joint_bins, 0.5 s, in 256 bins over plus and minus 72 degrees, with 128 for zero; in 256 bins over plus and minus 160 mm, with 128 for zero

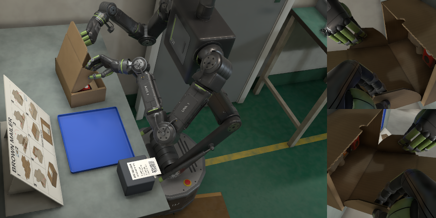R joints 4 24 12 127 62 -69 -100, 481 -258 965, 91 -2 -42, 1 100 -1, 0, tips 16 40 122, 21 54 124, 4 56 124, -13 56 121, -28 55 109. L joints 38 21 -64 127 -5 -70 -23, 460 -47 965, 89 15 -42, -17 99 0, 0, tips 15 -41 122, 21 -54 124, 4 -55 124, -13 -54 122, -28 -55 109. Torso joints 409. Base. Camera 776 1087 2112, -36 -58 -73, -92 34 19

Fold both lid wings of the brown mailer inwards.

109 115 130 133 114 139 121 0 128 131 127 128 127 128 128 127 129 128 128 128 128 126 128 114 123 118 122 100 124 139 0 128 127 128 128 128 128 128 128 128 128 128 128 128 128 128 128 128 128 128
